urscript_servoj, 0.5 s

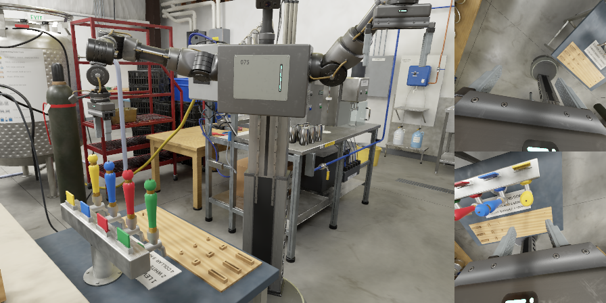R joints 121 64 -126 106 -80 10 -26, 450 -488 411, 0 0 -100, -43 -90 0, 60. L joints -29 147 38 89 -84 47 125, 493 397 671, 0 0 -100, 0 -100 0, 110. Torso joints 915. Base. Camera 1350 267 655, -92 -30 -26, -31 95 1
servoj([2.1125, 1.1254, -2.1905, 1.8558, -1.3885, 0.1767, -0.4534]) # right
rq_move(115) # right
servoj([-0.5046, 2.5608, 0.6709, 1.5542, -1.4705, 0.8233, 2.1820]) # left
rq_move(0) # left
set_torso([0.915])
set_base([0.000, 0.000, 0.0000])

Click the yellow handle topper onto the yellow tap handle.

servoj([2.2622, 1.2275, -2.2558, 2.2389, -1.4197, 0.1575, -0.1836]) # right
servoj([-0.5058, 2.5642, 0.6691, 1.5483, -1.4711, 0.8256, 2.1779]) # left
set_torso([0.914])
